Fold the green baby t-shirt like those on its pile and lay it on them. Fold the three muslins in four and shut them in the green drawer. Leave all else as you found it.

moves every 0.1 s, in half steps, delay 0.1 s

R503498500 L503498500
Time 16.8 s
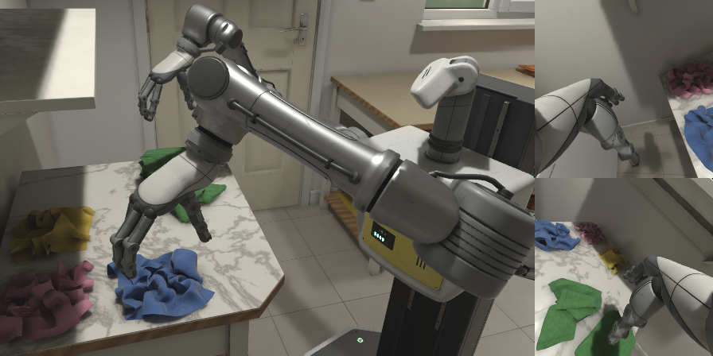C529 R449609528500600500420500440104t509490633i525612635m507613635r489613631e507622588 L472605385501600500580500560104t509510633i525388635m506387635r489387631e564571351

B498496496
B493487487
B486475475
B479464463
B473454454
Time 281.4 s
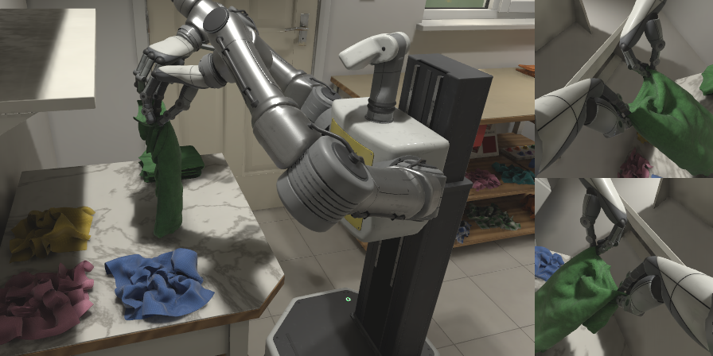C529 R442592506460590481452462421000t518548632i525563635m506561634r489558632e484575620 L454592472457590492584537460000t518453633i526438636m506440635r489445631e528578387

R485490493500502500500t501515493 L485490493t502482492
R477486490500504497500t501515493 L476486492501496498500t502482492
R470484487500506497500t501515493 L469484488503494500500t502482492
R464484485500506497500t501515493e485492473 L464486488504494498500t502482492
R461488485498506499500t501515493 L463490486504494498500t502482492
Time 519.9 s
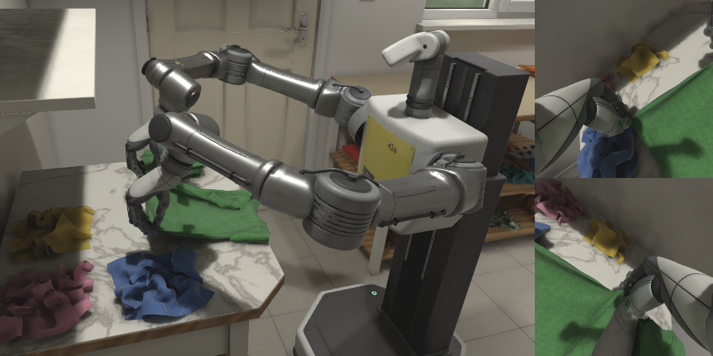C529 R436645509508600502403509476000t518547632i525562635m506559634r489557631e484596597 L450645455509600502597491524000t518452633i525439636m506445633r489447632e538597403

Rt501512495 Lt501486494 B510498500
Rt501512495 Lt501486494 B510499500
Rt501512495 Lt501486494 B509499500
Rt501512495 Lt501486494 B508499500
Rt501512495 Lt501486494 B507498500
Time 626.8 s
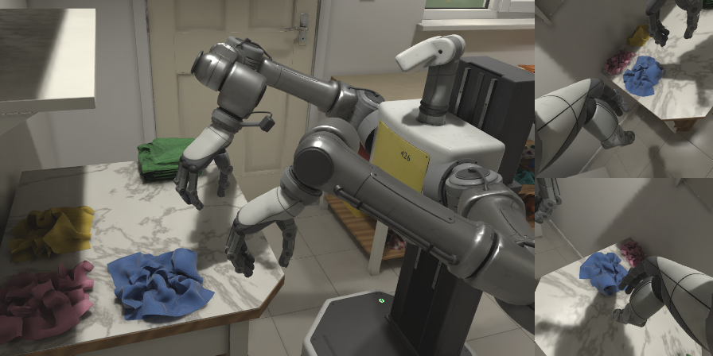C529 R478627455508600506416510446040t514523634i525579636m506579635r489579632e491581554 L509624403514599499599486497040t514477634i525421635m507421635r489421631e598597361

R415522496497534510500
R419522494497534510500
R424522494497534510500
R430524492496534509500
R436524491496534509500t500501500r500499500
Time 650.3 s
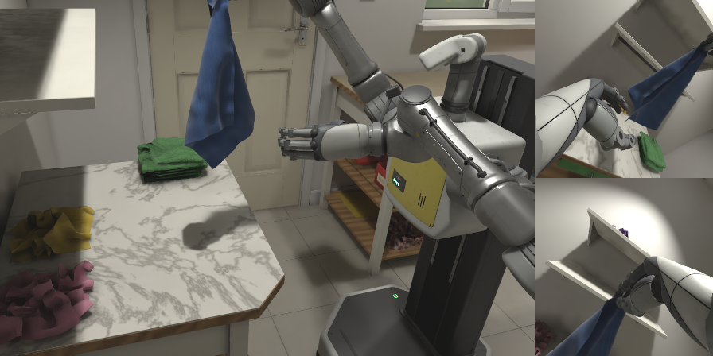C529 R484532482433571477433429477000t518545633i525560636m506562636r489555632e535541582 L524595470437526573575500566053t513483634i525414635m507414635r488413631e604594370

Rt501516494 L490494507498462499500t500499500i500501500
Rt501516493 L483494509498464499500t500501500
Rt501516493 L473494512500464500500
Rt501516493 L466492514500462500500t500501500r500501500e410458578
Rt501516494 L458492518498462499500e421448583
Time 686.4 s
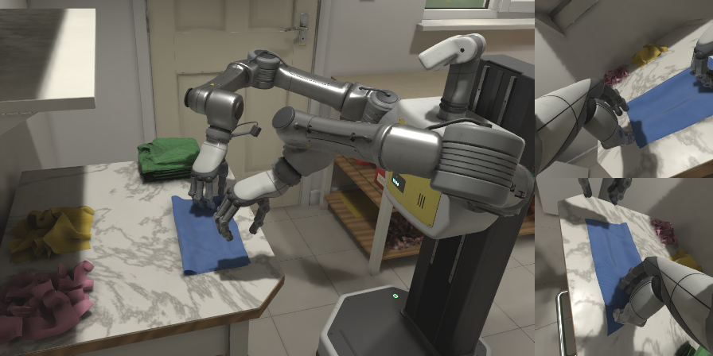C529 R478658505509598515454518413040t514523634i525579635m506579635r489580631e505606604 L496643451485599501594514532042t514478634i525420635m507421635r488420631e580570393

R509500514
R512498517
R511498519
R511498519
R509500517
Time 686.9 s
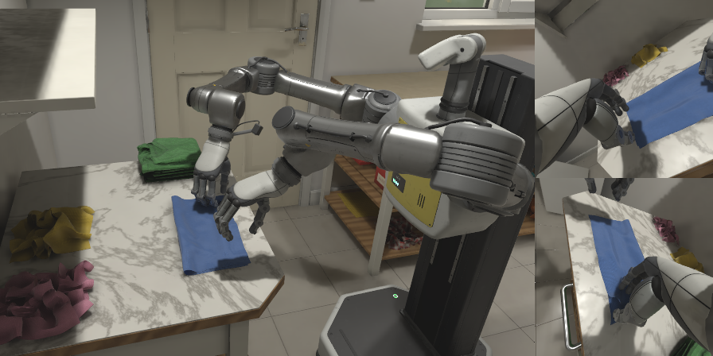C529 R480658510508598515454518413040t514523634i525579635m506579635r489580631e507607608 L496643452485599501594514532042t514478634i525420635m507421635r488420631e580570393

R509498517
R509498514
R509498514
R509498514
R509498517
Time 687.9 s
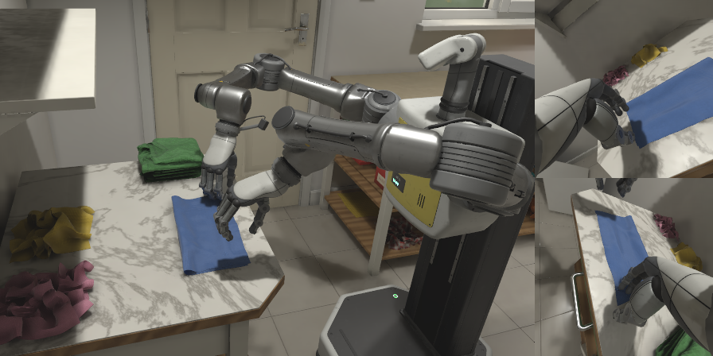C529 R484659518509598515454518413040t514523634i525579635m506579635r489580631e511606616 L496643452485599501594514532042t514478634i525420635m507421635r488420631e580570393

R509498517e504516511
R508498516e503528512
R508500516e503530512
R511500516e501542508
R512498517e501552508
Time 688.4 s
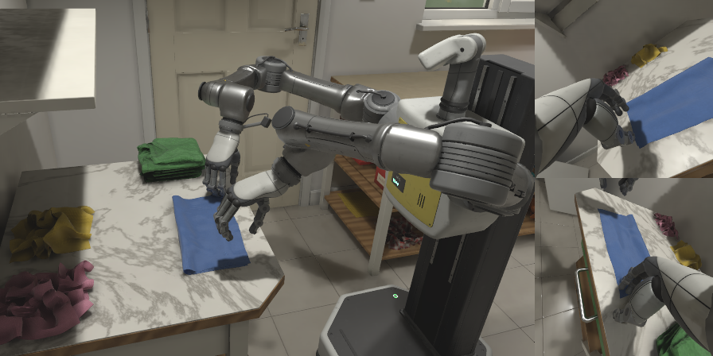C529 R486659522508598515454517413040t514523634i525579635m506579635r489580631e513610620 L496643452485599501594514532042t514478634i525420635m507421635r488420631e580570393

R512496517e503546510
R509494514e502534507
R507490510499504502500
R505484504496508502500
R503470500495512504500
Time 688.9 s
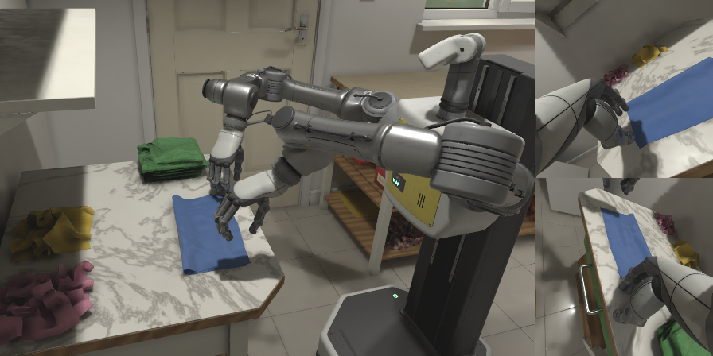C529 R488657526508599514452516414040t514523634i525579635m506579635r489580631e514618623 L496643452485599501594514532042t514478634i525420635m507421635r488420631e580570393

R501458496494514505500
R500452493494516505500
R502452491495514504500
R502462494496510502500
R501474496
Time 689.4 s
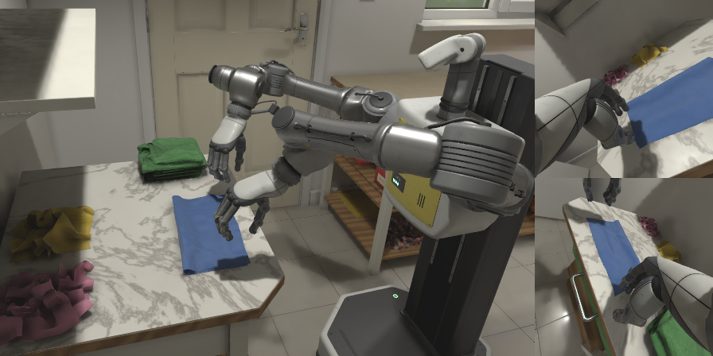C529 R487648525506599508442511419040t514523634i525579635m506579635r489580631e515614624 L496643452485599501594514532042t514478634i525420635m507421635r488420631e580570393

R501486498499502502500
hold
hold
hold
L500498500500502500500t500501500m500499500
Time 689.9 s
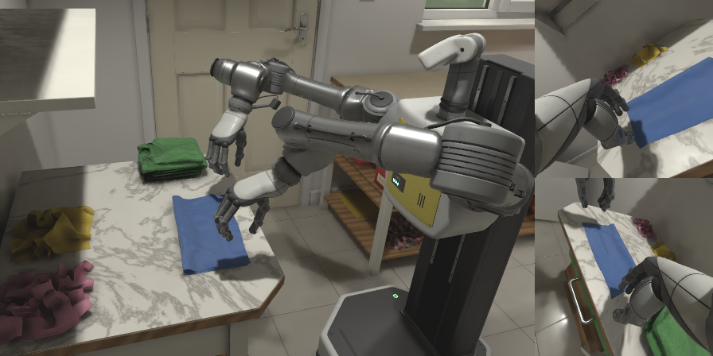C529 R487645524506600507440509420040t514523634i525579635m506579635r489580631e515612623 L496643452485599501594514532042t514478634i525420635m507421635r488420631e580570393

R501498498 L498500503498506499500
R501498496 L494500508498510499500t500503500i500497500m500497500r500497500
R501500496501498498500 L490498513498512499500t500501500i500499500m500499500r500499500
R501500496 L488498516498516499500t499504500i500496500m500496500r500496500
R501498496503498500500 L485500519498518499500t500501500i500499500m500499500r500499500
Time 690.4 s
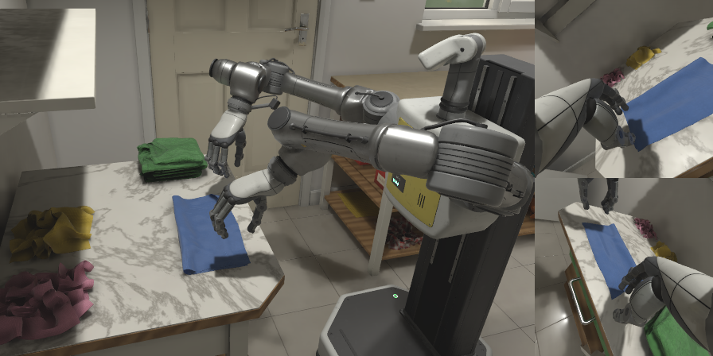C529 R487645524506600508441510420040t514523634i525579635m506579635r489580631e514612623 L494643454487599500596513525046t514480634i525418635m507418635r488418631e579571394

R499498494 L485500519500520497500t499504500i500496500m500496500r500496500
R498498493501498498500 L485500519500520497500t500501500i500499500m500499500r500499500
R498500493501496498500 L485500519498520496500t499504500i500496500m500496500r500496500
R498500493 L484502521497518498500t500501500i500499500m500499500r500499500
R499500494502498501500 L484502521500518497500t499504500i500496500m500496500r500496500
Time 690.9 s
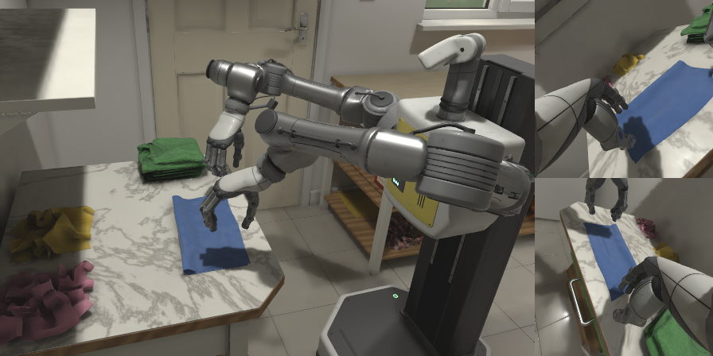C529 R486645522507599509443512419040t514523634i525579635m506579635r489580631e513613621 L490643459490600501599510507054t513484634i525414635m507414635r488414631e576573395

R499500492 L485502519500520497500t500501500i500499500m500499500r500499500
R499500492501498498500 L485502519500520497500t499504500i500496500m500496500r500496500
R497500490501498498500 L485502519498520499500t500501500i500499500m500499500r500499500
R497500490501498498500 L485502519498520499500t499504499i500496500m500496500r500496500
R499500492503498500500 L485504519500520497500t500501499i500499500m500499500r500499500
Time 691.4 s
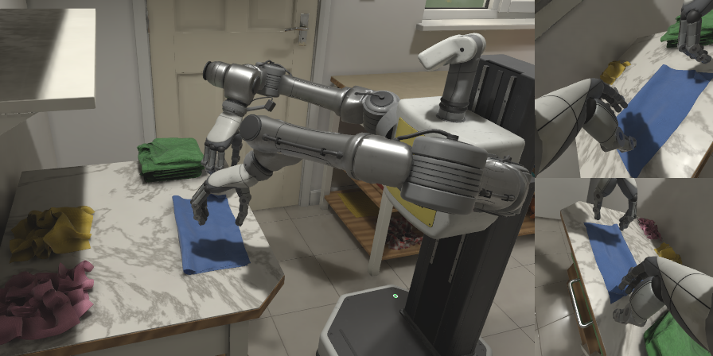C529 R485646520508599510444513418040t514523634i525579635m506579635r489580631e511613618 L486644464493600501599507489060t512487634i525411635m507411635r488410631e571577396

R499500492503496500500 L484506521500518497500t499505500i500496500m500496500r500496500
R496502489 L484506521500518497500t500501500i500499500m500499500r500499500e476516515
R495504486501496498500 L482510524500518497500t499504500i500496500m500496500r500496500
R495508486501496498500 L482512524500516497500t500501500i500498500m500499500r500498500
R494510485503496500500 L481518525500516497500t499505500i500495500m500496500r500495500
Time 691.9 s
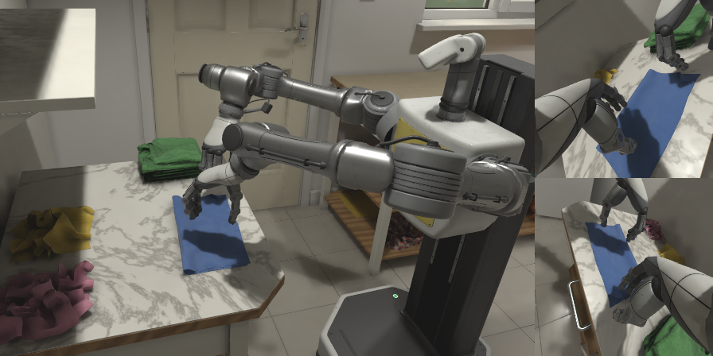C529 R484647518509599513447515417040t514523634i525579635m506579635r489580631e509614614 L481647471497600500596503472070t512492634i525406635m507406635r488406631e565582400

R495514484502496501500 L481518525498516499500t500501500i500499500m500499500r500499500
R495514484502494501500 L484522521498516499500t499504500i500496500m500496500r500496500
R497514488501496498500 L487522517500516497500t500501500i500499500m500498500r500499500
R497514490501496498500 L491522511500516497500t499505500i500495500m500495500r500495500
R499514494 L495520506500514500500t499507500i500493500m500493500r500493500
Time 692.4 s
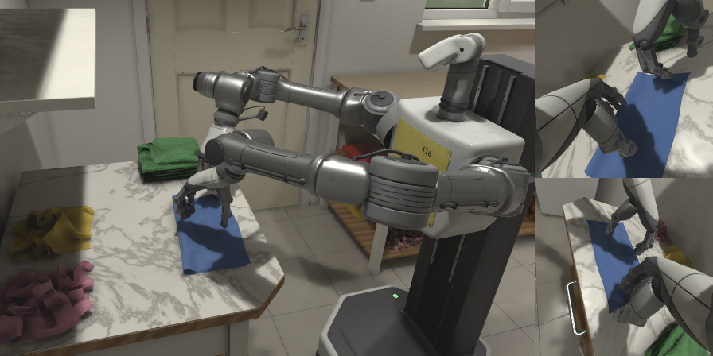C529 R482651514509599515450517415040t514523634i525579635m506579635r489580631e507616610 L476653476500600499591500458078t511496634i525402635m507402635r488402632e559589403

R502512497 L500522503500508500500t498510500i500490500m500490500r500490500
R504512498 L503520500t499508500m500492500r501492500
R503512500 L501518498
R503510500 L501516498
R501506498 L503512500
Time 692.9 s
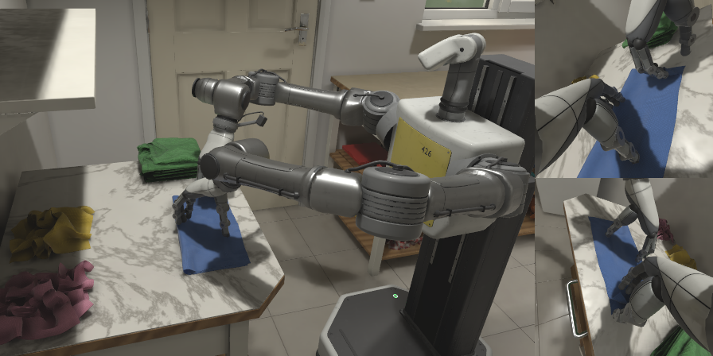C529 R482654514509599515451517415040t514523634i525579635m506579635r489580631e507618610 L476658476500600499589500454099t509507634i525392635m507392635r489391632e558593403

R501504498 L503508500
L503502500
hold
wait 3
L503500500
hold
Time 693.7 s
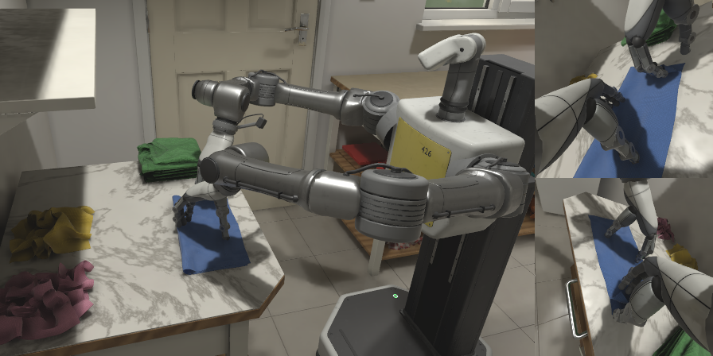C529 R482655514509599515451517415040t514523634i525579635m506579635r489580631e507619610 L476660476500600499589500455099t509507634i525392635m507392635r489391632e557594403

L503502500
L501502498
L501502498
R503498500 L503502500
L503502500
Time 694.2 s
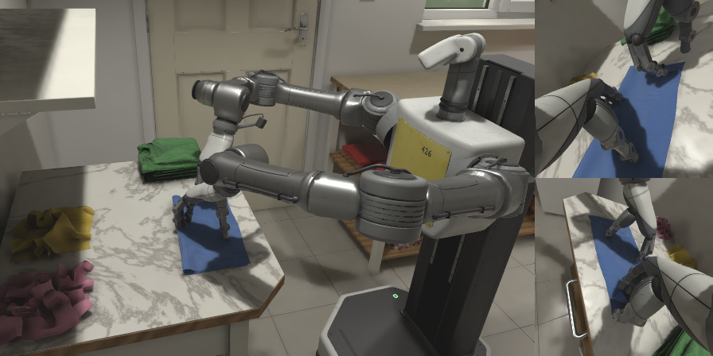C529 R482655514509599515451517415040t514523634i525579635m506579635r489580631e507619610 L476660476500600499589500455099t509507634i525392635m507392635r489391632e557594403

hold
hold
L503500500
Lm499500500
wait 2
R502500501
R502502501
R503506502501498498500
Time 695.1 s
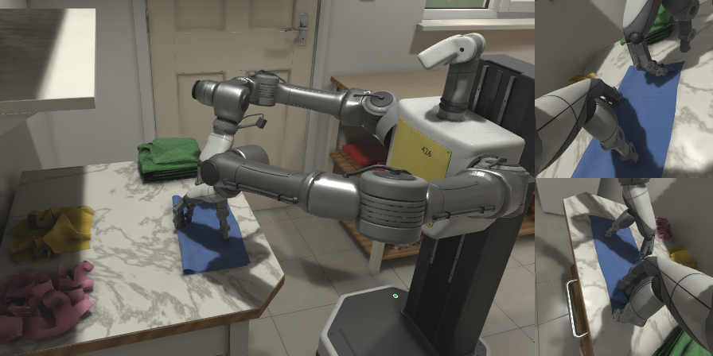C529 R482656514509599515451517415040t514523634i525579635m506579635r489580631e507619610 L476661476499600500589500455099t509507634i525392635m506391635r489391632e557595403

R504510505
R504512505
R504510505502500501500
R503508502
R503506502
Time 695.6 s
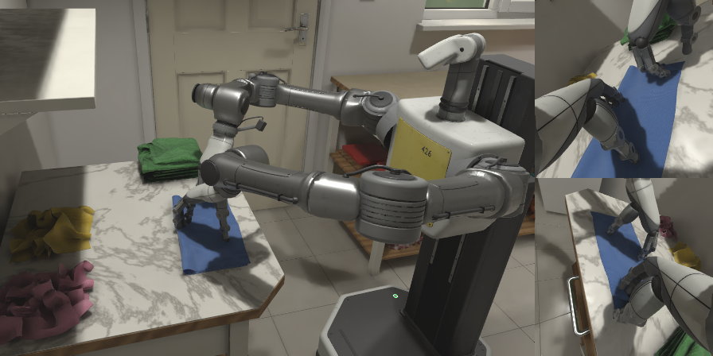C529 R482658515509598515452518414040t514523634i525579635m506579635r489580631e508620611 L476661476499600500589500454099t509507634i525392635m506391635r489391632e557595403

R505504504
R505500506
R507500510
R507500513i500499500
R511500516 Lm500500501
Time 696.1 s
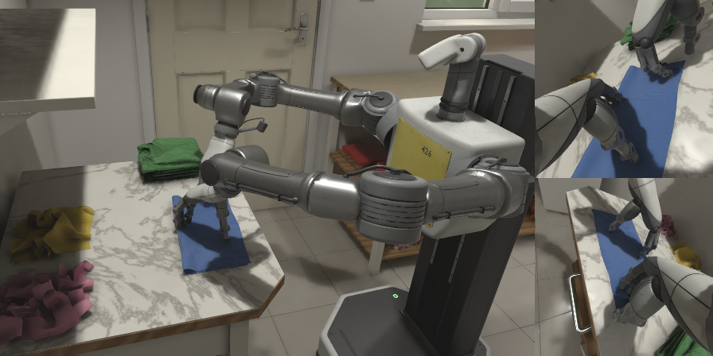C529 R483659517509598515452518414040t514523634i525580635m506579635r489580631e509620614 L476661476499600500589500454099t509507634i525392635m506391635r489391632e557595403

R511500516
R511500516i499498500
R511500516i499498500
R511502516i499497500
R508502516i500496500
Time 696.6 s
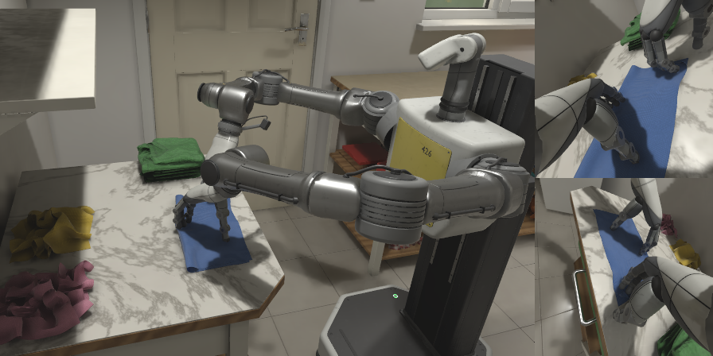C529 R485659521509598515452518414041t514523634i525581636m506579635r489580631e510620617 L476661476499600500589501454099t509507634i525392635m507391636r489391632e557595403

R508502516i500495500 Lm500500499r499500500
R509502517i500494499 Lm499500499
R511502516i500494499
R509500514i500495499
R509500514
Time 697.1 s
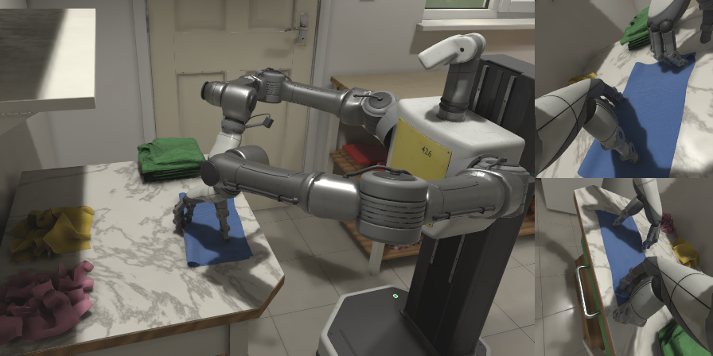C529 R487659525509598515451517414039t514523634i525578635m506579635r489580631e513619622 L476661476500600500589500454099t509507634i525392635m507391635r488391632e557595403

R509498514
R509496514i500498500
R509492514i500499500 Lt500500499
R509488512499502502500i500503500
R508482509498504503500
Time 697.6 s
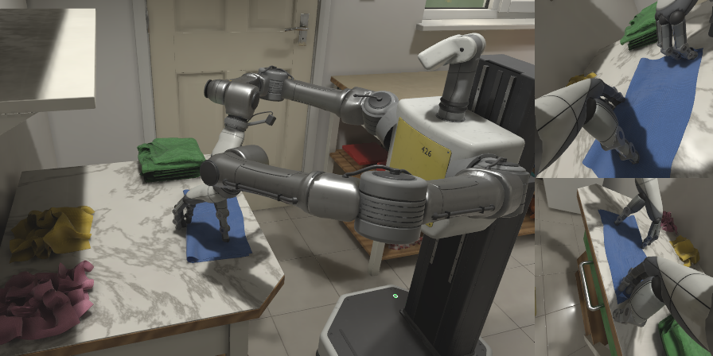C529 R488659528509598516452518414038t514523634i525575635m506579635r489580631e515619625 L476661476500600499589500455099t509507634i525392635m506391635r488391632e557595403

R508472506495508504500
R508460503492512504500 Lt500500501
R507454500492514504500
R507454500494512505500
R506464499496508505500
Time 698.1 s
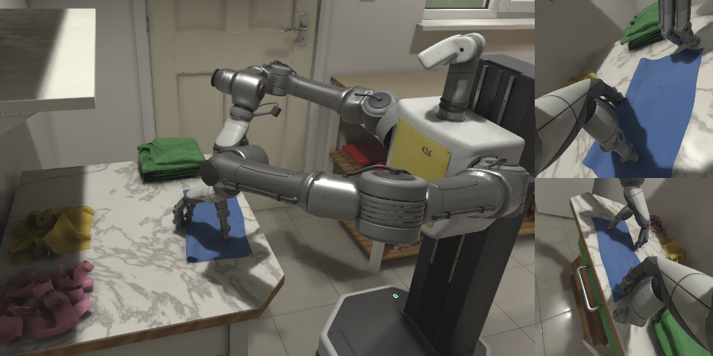C529 R490651530507599510444512418040t514523634i525578635m506579635r489580631e518615628 L476661476500600499589500455100t509507634i525392635m506391635r488391632e557595403

R503476500499504502500
R501486498
hold
R503498500
Lt500500499
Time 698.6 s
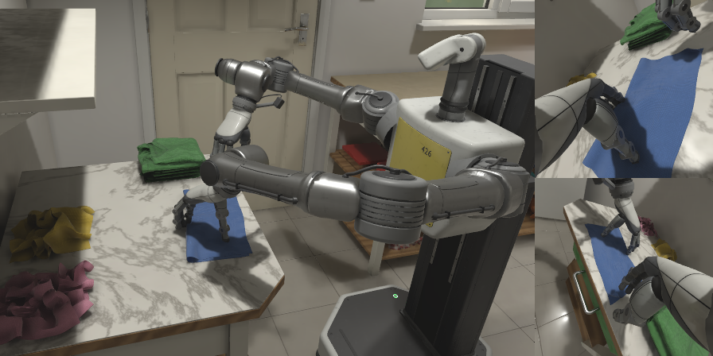C529 R490646530505600508441510420040t514523634i525578635m506579635r489580631e518612629 L476661476500600499589500455099t509506634i525392635m506391635r488391632e557595403

hold
R501498496 L503494500
R498498493 L503488500500502500500
R494498488501496498500 L503478500500504500500
R492500484504494498500 L503472502500506500500m500501501
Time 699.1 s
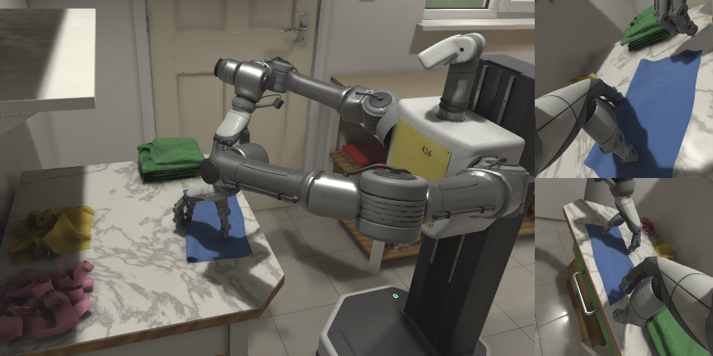C529 R489646529506600508441510420040t514523634i525578635m506579635r489580631e518612628 L476660476500600499589500454099t509506633i525392635m506391635r488391632e557594403

R490502480505494496500 L505474506501506498500t500500501
R487506477505492496500 L507480513t500499501i500501500r500501500
R487510475505492496500 L516486532502502501500m500501500
R488514476504492498500 L522490547
R493518482503492500500 L522496544t500498500i500501500r500501500
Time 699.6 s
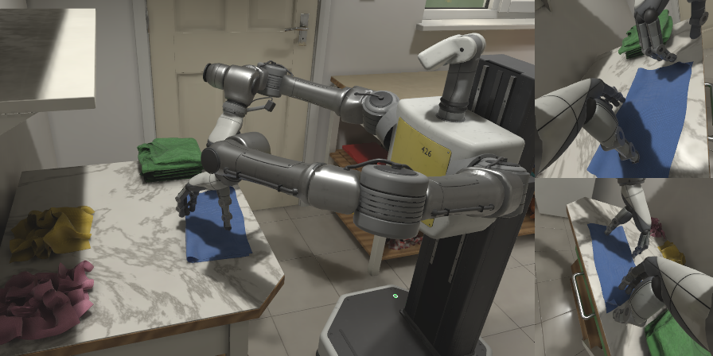C529 R486648524508599513447515416040t514523634i525578635m506579635r489580631e513614621 L478655481500600500587500451097t509506634i525393635m506392636r488391632e557593404

R499520489503492500500 L516500532t500493501i499504501m500501500
R500522493 L509506514t500501500i499500500m500499500
R502520497 L505514504t500498500i500502500m500501500
R503518500 L503522500t500503499i500498500
R503516500 L503522500t500499500i501500500m500501500
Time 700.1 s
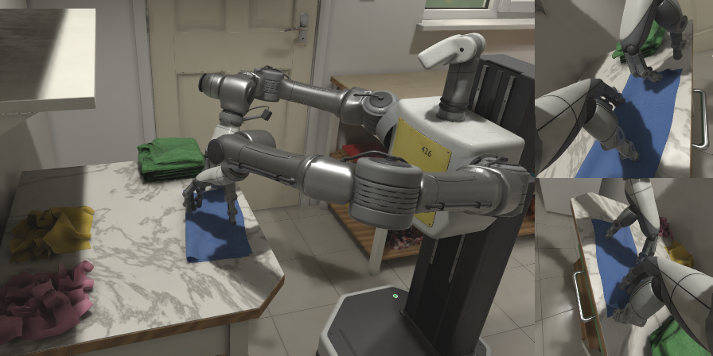C529 R485654522508599515451517414040t514523634i525578635m506579635r489580631e511618618 L480657487500600500587500451093t510503634i525395636m506393636r488392632e555592407

R503512500 L503518500t500502500i500498500
R501508498 L503512500t500501500
hold
hold
L502498497
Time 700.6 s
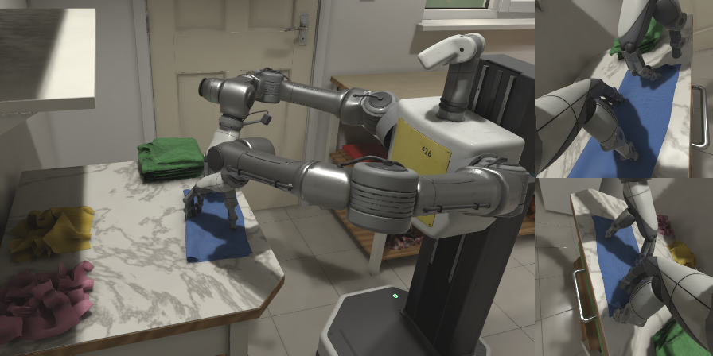C529 R485656522508599515451517415040t514523634i525578635m506579635r489580631e511619618 L480661487500600500587500451095t510504634i525393636m506393636r488392632e554593407

hold
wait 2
R503498500 L503500500
L503502500
L503504500
L503504500i500499500
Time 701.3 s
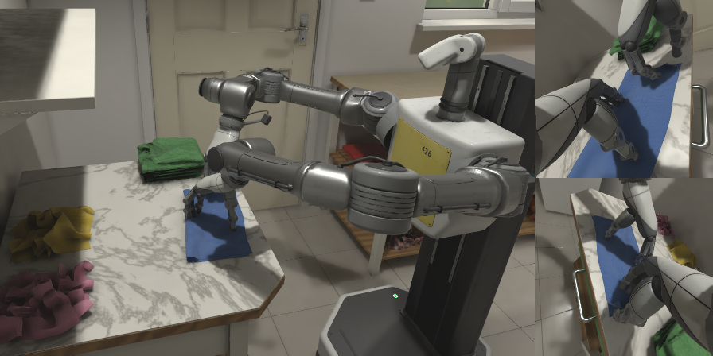C529 R485656522508599515451517415040t514523634i525578635m506579635r489580631e511619618 L480661487500600500587500451095t510504634i525393636m506393636r488392632e555593407

L503506500t500496501i500502501m500501500r500504500
Lt500491501i500505501m500503500r500505500
Lt500490501
L503504500t500490501i500504500
Lt500493501m500502500r500502500
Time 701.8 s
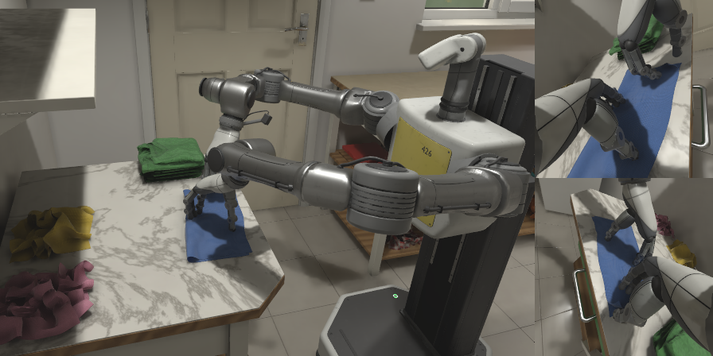C529 R485656522508599515451517415040t514523634i525578635m506579635r489580631e511619618 L480661487499600500587501451090t510501635i525396637m506395635r488397632e554593407

L501504498t499497500r500503500
Lt499499500i500500499
Lt499501499i500499499
Lr500501500
Lr500502500
Lm500502500
Li500501500r500502500
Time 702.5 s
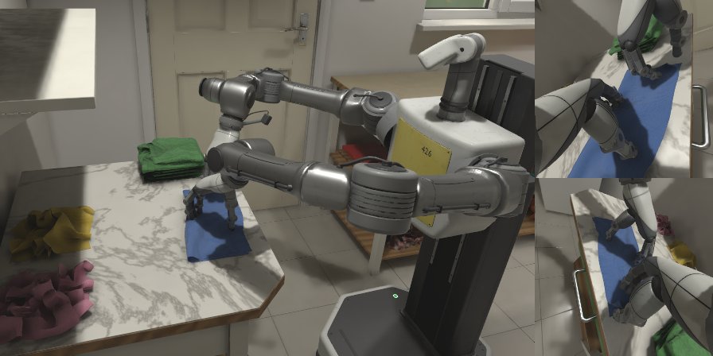C529 R485656522508599515451517415040t514523634i525578635m506579635r489580631e511619618 L480661487499600500587501451088t510500634i525397635m506396635r489401632e554594407

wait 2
R504500498 Lr500501500
R503504500 L504504498
R503508500
R504510501501500498500
R504508501
R505504504
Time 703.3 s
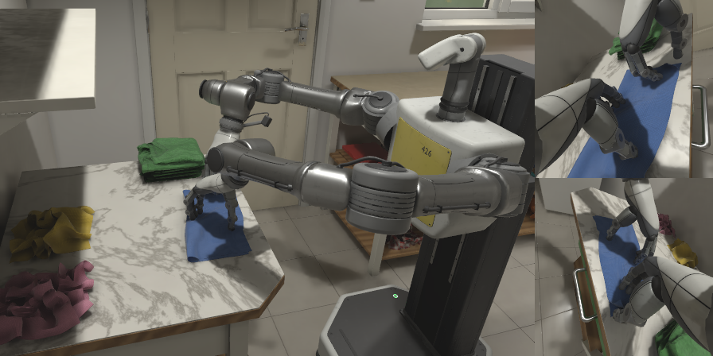C529 R485658522509598515451517415040t514523634i525578635m506579635r489580631e511619619 L480661487500600500587500451087t510500634i525398635m506397635r489403631e554594407

R507500508
R509498512
R510498513
R509498514
R511498516
